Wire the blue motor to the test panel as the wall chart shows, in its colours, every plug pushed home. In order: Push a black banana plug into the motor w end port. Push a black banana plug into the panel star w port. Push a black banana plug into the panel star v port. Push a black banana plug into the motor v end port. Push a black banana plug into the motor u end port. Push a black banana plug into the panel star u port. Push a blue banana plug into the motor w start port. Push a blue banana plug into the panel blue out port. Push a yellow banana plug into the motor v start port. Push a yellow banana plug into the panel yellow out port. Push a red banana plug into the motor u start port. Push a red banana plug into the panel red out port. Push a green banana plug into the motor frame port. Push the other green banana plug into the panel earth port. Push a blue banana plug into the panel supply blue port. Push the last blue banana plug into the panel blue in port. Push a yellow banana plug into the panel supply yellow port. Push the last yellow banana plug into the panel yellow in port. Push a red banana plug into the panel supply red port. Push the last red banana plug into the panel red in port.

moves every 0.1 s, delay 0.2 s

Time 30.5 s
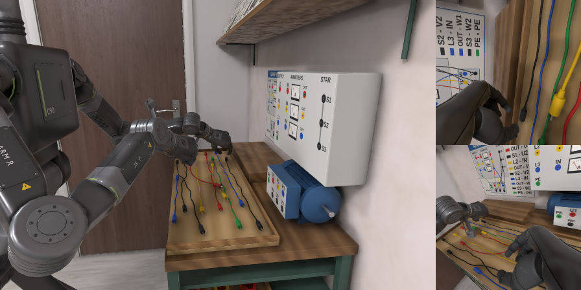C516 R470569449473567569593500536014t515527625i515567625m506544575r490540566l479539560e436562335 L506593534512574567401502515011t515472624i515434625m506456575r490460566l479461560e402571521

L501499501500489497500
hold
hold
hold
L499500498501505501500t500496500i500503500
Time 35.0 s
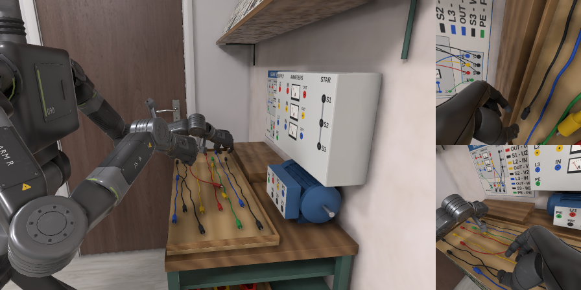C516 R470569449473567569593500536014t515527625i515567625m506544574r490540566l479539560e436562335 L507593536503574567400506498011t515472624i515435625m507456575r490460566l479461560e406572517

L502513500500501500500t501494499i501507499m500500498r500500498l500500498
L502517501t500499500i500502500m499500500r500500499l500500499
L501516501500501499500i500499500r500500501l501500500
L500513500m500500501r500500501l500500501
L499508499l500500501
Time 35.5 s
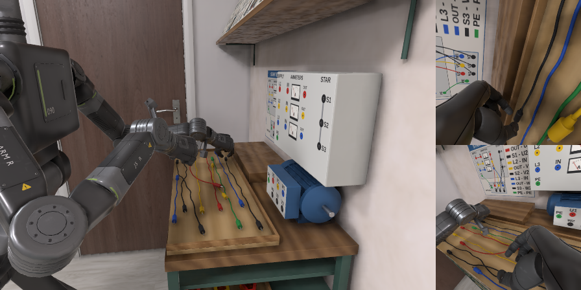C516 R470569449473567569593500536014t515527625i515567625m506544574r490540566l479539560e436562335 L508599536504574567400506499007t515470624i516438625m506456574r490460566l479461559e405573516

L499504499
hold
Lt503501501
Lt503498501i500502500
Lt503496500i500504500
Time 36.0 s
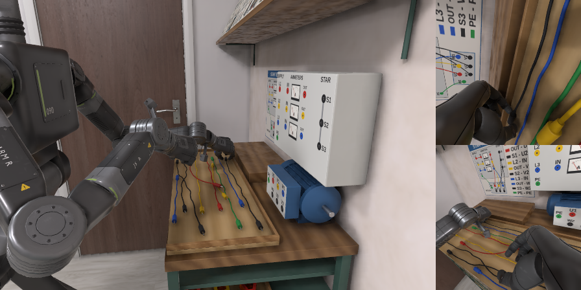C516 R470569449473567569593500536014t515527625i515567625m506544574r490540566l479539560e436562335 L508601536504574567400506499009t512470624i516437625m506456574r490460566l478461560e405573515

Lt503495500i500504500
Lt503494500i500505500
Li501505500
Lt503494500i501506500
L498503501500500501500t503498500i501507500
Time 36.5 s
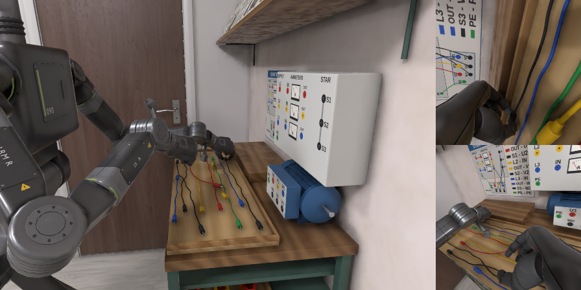C516 R470569449473567569593500536014t515527625i515567625m506544575r490540566l479539560e436562335 L508601536505574567400507499003t512467625i515440626m506456574r490460566l478461560e405573515

Lt503495499i501506498m500500499
Lt503490497i502509496m500500497r500500497l501500498
Lt503488496i502511495
Lm500500497r500500497l501500497
Li502513496m500500497r500500497l501500497
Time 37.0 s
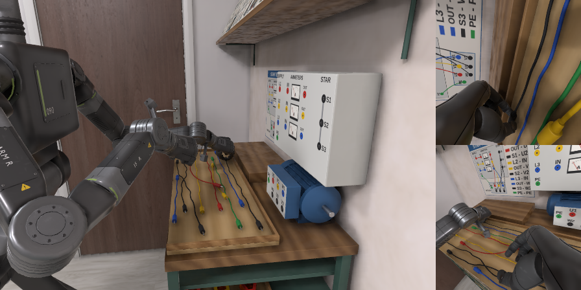C516 R470569449473567569593500536014t515527625i515567625m506544575r490540566l479539560e436562335 L508601536505574567400507500001t513464624i516442626m506456572r490460564l479461558e405573515

L498501500m500500497r500500497
L498495498m500500497r500500497l500500498
L498488497t502489497m500500497r500500497l500500498
L499481495t502490497i502511496m500500497l500500498
L499480495t501493499i501507498m500500497r500499498l500499498
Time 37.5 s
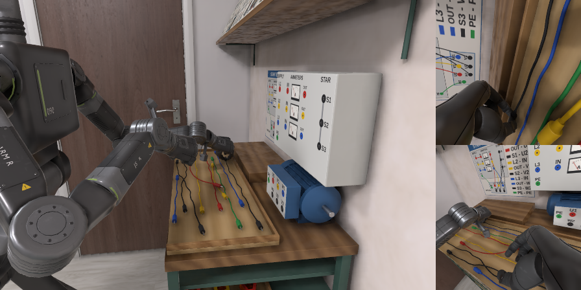C516 R470569449473567569593500536014t515527625i515567625m506544574r490540566l479539560e436562335 L508599535504574567400506500001t513465624i516443626m506456568r490460560l479461554e405573515

L499487496t501494498i501506498m500500499l500499499
Lt501493498r499498500l500499500
Lm500500502r499499501l500500501
Lr500499502
hold
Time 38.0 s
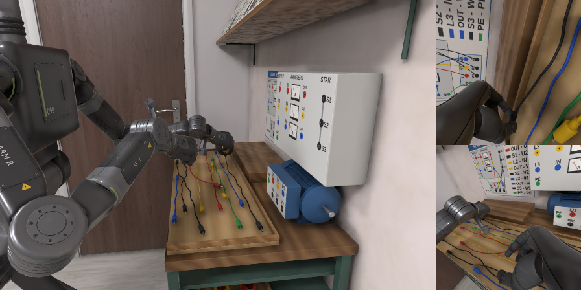C516 R470569449473567569593500536014t515527625i515567625m506544575r490540566l479539560e436562335 L508595534504574567400506499001t513466625i516443626m507456566r490459558l478460553e406572515

hold
L499493499503502499500t501492498i501507498
L498487498505504498500
L497477497509506496500t501491498m500500499r500500499
L495468496512508495500t501492498i501508498
L493458493515509495500
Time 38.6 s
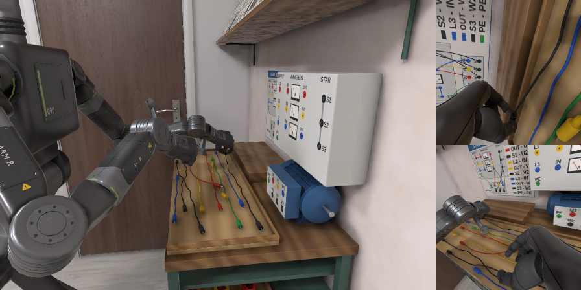C516 R470569449473567569593500536014t515527625i515567625m506544574r490540566l479539560e436562335 L508591534507571570400507503001t513465625i516442626m507456567r490458560l478460554e405572517

L492452491516510495500
L491447489516510495500
L490445488516510495500t501491498i502509497l500499499
L489444486515510495500t501490497i502511496m500500498r500499498
L488444485515510495500t501488497i502512496m500499498l500499498
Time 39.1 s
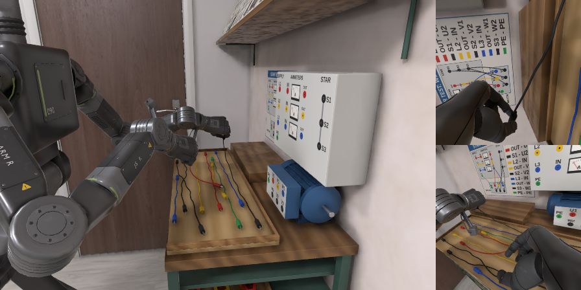C516 R470569449473567569593500536014t515527625i515567625m506544575r490540566l479539560e436562335 L505569530526549583403513522001t513465625i516442626m507456566r490458559l478460554e401569525

L488445485515509495500t501489497i501510497m500499498r499499498
L488447484515509494500t501487496i501511496m500500498
L488446483515510494500t502487496i502513496
L487446482516510495500t502491497i502509497m500500499r500500499e504480518
L487446481516510495500t501492498i501507498m500500501r500501500
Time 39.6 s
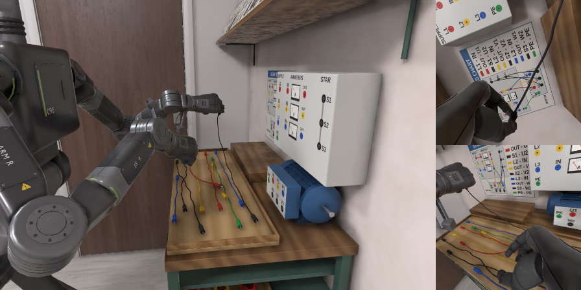C516 R470569449473567569593500536014t515527625i515567625m506544574r490540566l479539560e436562335 L500540523544523587410513542001t513465625i516443626m507455563r490457557l478459551e401562532

L488447480516510495500m500500502r500501501l501500501
L488448479515510495500i501508497
L488447479515510494500r500500501
L490449478514509495500m500500501r500500501l500501501
R500499500 L491451478513508495500i501507498
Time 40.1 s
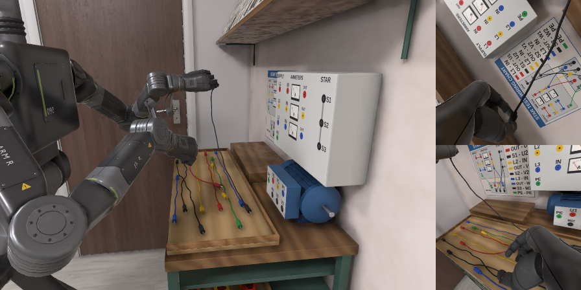C516 R470569449473567569593500536014t515527625i515567625m506544575r490540566l479539560e436562335 L495513513559496580420506559001t513466625i516443626m507455565r490458558l478459552e405552539

R503500502 L493457478509506496500
R507501506 L495462480506504498500t501490497i501509497
R513504513 L497466483t501492498i501508498
R521508520 L499466487
R526513526 L500465492
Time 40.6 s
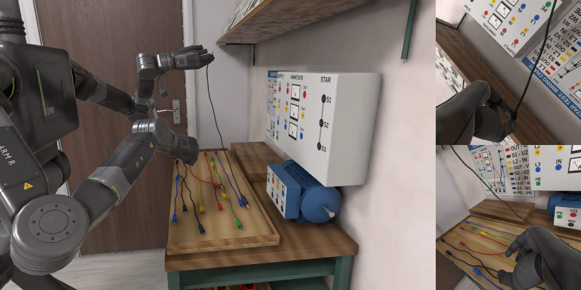C516 R472569451473567569593500536014t515527625i515567625m506544574r490540566l479539560e438562338 L492490502567479572427500568001t513465625i516442626m507455566r490458558l478460553e416542538

R528516530 L499462496
R529518532 L498459498
R527519532 L498460499
R525520533 L498463499
R522520534 L498467498
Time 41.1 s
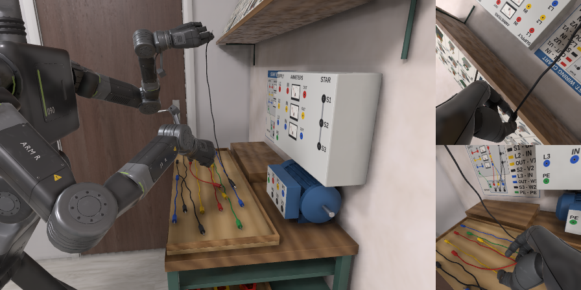C516 R485577465472567569593500537014t515527625i515567625m506544574r490540566l479539560e444563354 L492472500567479571427499568001t513465625i516443626m507455566r490458558l478460553e428530534

R517518533 L499471498
R511516529 L499474499
R506512521 L498479499
R502507512 L498485498
R499502505
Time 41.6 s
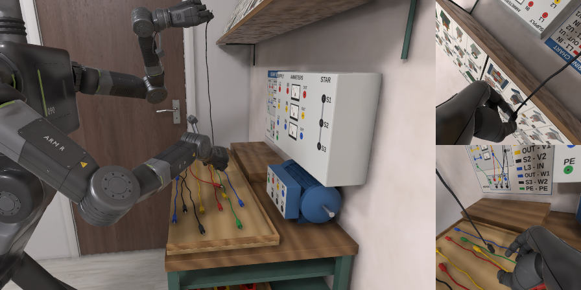C516 R494587481472567569593501537014t515527625i515567625m506544574r490540566l479539560e446562371 L492458500567480572427500568001t513465625i516443626m507455566r490458558l478460553e434520531

L499497498
hold
hold
hold
hold
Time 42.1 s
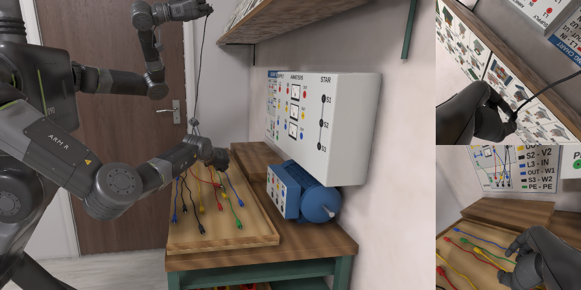C516 R494588484473567569593500536014t515527625i515567625m506544574r490540566l479539560e446562372 L492455500567479571427500568001t513465625i516443626m507455566r490458558l478460553e435519531

R499499499
hold
hold
hold
hold
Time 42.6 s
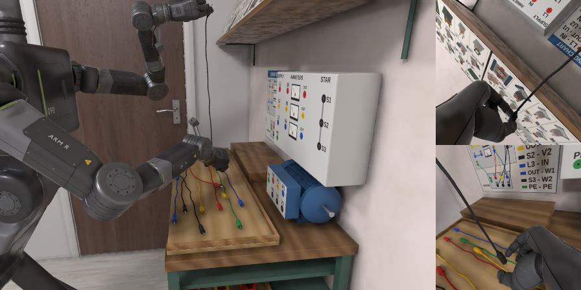C516 R494588484473567569593500536014t515526625i515567625m506544574r490540566l479539560e446562372 L492456500567479571427500568001t513465625i516443626m507455566r490458558l478460553e435519531

hold
hold
hold
hold
hold
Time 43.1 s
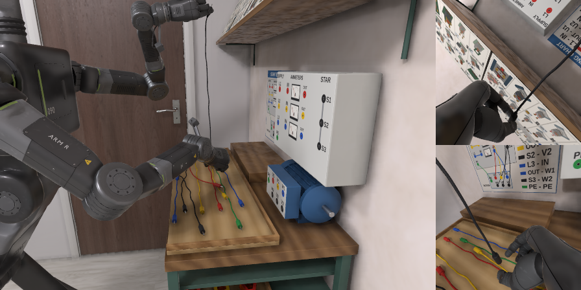C516 R494588484473567569593500536014t515526625i515567625m506544574r490540566l479539560e446562372 L492456500567479571427500568001t513465625i516443626m507455566r490458558l478460553e435519531

hold
L499498498
hold
hold
hold
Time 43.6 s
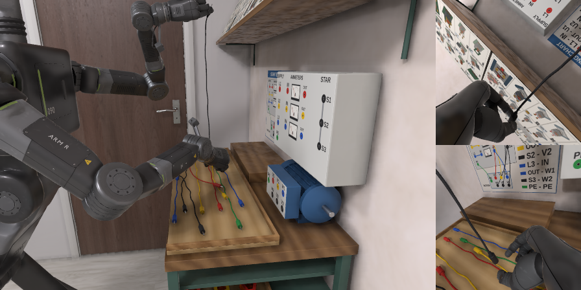C516 R494588484473567569593500536014t515526625i515567625m506544574r490540566l479539560e446562372 L492455500567479571427500568001t513465625i516443626m507455566r490458558l478460553e435519531

hold
hold
hold
hold
hold
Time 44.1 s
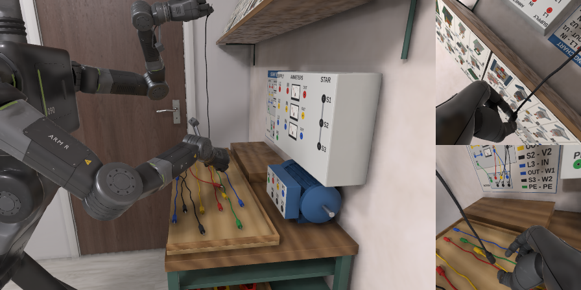C516 R494588484473567569593500536014t515526625i515567625m506544574r490540566l479539560e446562372 L492455500567479571427500568001t513465625i516443626m507455566r490458558l478460553e435519531

hold
hold
hold
hold
hold
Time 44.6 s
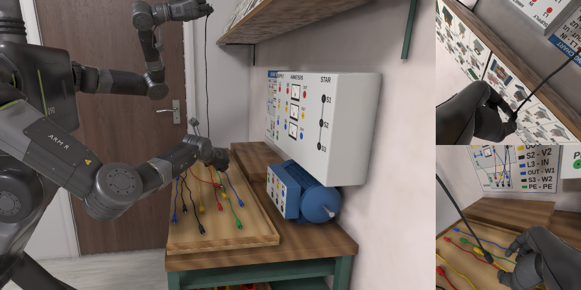C516 R494588484473567569593500536014t515526625i515567625m506544574r490540566l479539560e446562372 L492455500567479571427500568001t513465625i516443626m507455566r490458558l478460553e435519531

hold
hold
hold
hold
hold
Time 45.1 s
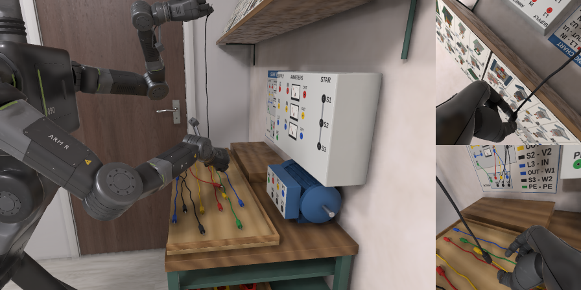C516 R494588484473567569593500536014t515526625i515567625m506544574r490540566l479539560e446562372 L492455500567479571427500568001t513465625i516443626m507455566r490458558l478460553e435519531

hold
hold
hold
hold
hold
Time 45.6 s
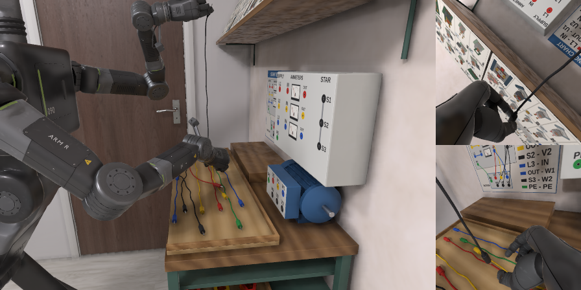C516 R494588484473567569593500536014t515526625i515567625m506544574r490540566l479539560e446562372 L492455500567479571427500568001t513465625i516443626m507455566r490458558l478460553e435519531

hold
R497500508500500498500t500501500i499499500e502498507
R494500518501500497500
R491500525i500499500
R490500525501500498500
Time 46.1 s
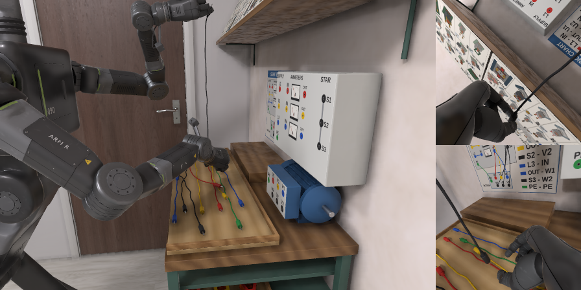C516 R494589486474567569593499537013t515527625i515567625m506544574r490540566l479539560e446562375 L492455500567479571427500568001t513465625i516443626m507455566r490458558l478460553e435519531

R492500519
R495499511e502496509
hold
R499498500500500500500
hold
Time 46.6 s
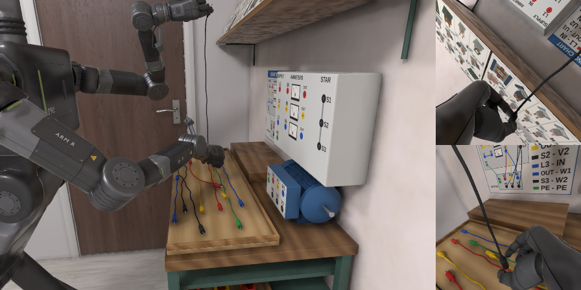C516 R490589496475567570593496537012t515527625i515566625m506544574r490540566l479539560e445561381 L492455500567479571427500568001t513465625i516443626m507455566r490458558l478460553e435519531

Rt500504500i500497500
Rt500506500i500495500
Rt500506500i500495500
Rt500506500i500495500
Rt500505500i501495500
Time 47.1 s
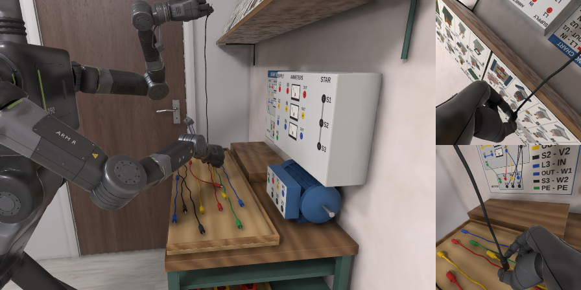C516 R490589496475567570593496537006t515532625i515563626m506544574r490540566l479539560e446561382 L492455500567479571427500568001t513465625i516443626m507455566r490458558l478460553e435519531

Rt500506500i501494500
Rt501504498i501496498r500500499l500500499
Rt501508497i501492497m500500497r500500497l500500498
R499498499t501511496i501490496l501500497
R499492499m500500497r500500497
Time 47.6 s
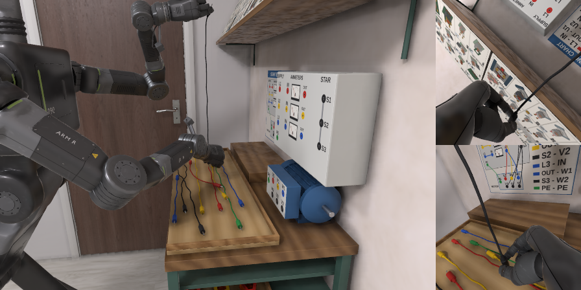C516 R490589496475567570593496537001t515535625i516559626m506544574r490540566l478539559e446561382 L492455500567479571427500568001t513465625i516443626m507455566r490458558l478460553e435519531

R499484499i502490497m500500497r500500497l501501497
R499480499m500500497r500500497
R500481498m500500497r500500497l500500498
R500487498m500500497r500500497l500500498
hold
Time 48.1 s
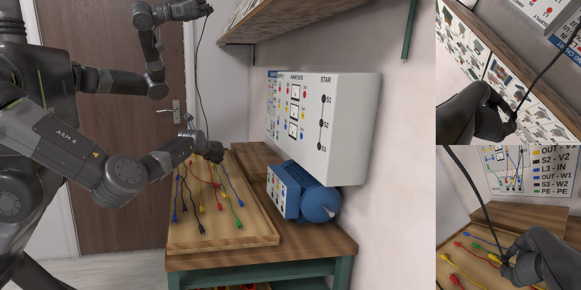C516 R490584496475567570593496537001t515536624i516559625m507544569r490540561l479540555e447560381 L492455500567479571427500568001t513465625i516443626m507455566r490458558l478460553e435519531

Rm500500497r500501497l500501498
hold
Rm500500497l500501498
R498497497499500500500t502512496i501489496m500501498r499501499 L498501498499501501500
R497494493496499500500m500501498l500501499 L497506497499502503500
R496488487493498501500r500502499 L495513496497503506500
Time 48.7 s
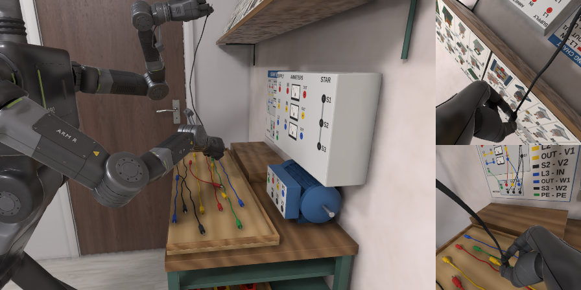C516 R491582496475567570593496537001t515536624i516559625m507544564r490541557l478541551e447560381 L492455500567480571427500568001t513465625i516443626m507455566r490458558l478460553e435519531

R495484480489497503500 L494521494496504509500
R494479472487496505500 L493529492494504512500
R494478465486495507500 L492535490494504514500
R493476459487494508500 L491539487494504514500
R492476453487494509500e516475473 L491545484494505514500t501491497i502509497
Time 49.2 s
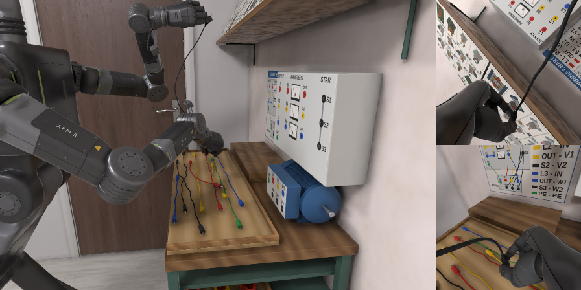C516 R488575486469576557591507540001t515536624i516559625m507545563r490543556l478542551e453553375 L491466498573494568432495573001t513465625i516443626m507455566r490458558l478460553e434522531

R492477448487493507500 L490548481494504515500t501489496i502510496r500500499l501499500
R493479445487491505500 L490551479494504515500t502488496i502511496m500500499l501499499
R493482444488491501500 L491550477494503515500t502487496i501512496m500500498r500499498
R494485443489491496500 L492550476494503515500t502489497i501511497l500499499
R495488441490491492500 L493550474494503515500t503488497i502512496m500500498
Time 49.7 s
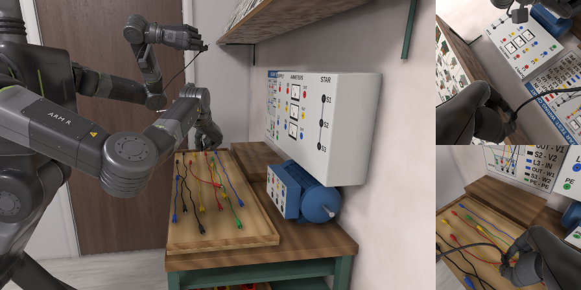C516 R485565461456583535585526546001t515536624i516559625m507545563r490543556l478542551e459542359 L487491489576520562440487579001t512465624i516443626m507455565r490458558l479459552e433533528

R497490440492492489500 L493550472494503515500t502491498i501508497e498521490
R499493440493493487500 L495549471493503514500t502493498i501506498m500500501l500501501e496516494
R501496440494494486500 L496548471493503514500t502492498m500500502r500501501
R505499441495494485500 L497549470493503515500m500501503r500501502
R509502442495495485500e474491450 L499548469492503515500l501500501
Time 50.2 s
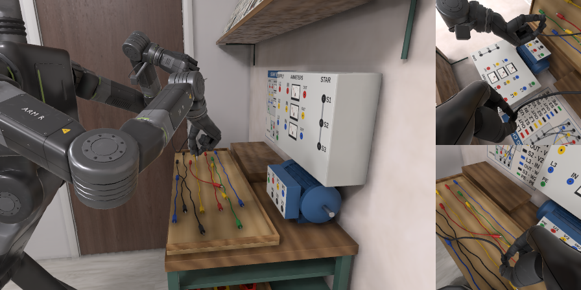C516 R485561431468593517582518554001t515536624i516559625m507545563r490543556l478542551e455538336 L484518476571545554448481583001t512465625i516443626m507455564r490457557l478459552e431543524

R514503444496496485500 L501547468492502514500
R519505447496496485500 L503547468492503513500r500500501
R524507451496496484500 L505546469491503512500
R531508454495497483500 L508546469490503512500i501508498
R537508459496497483500 L511546469489504510500t502491497i501509497
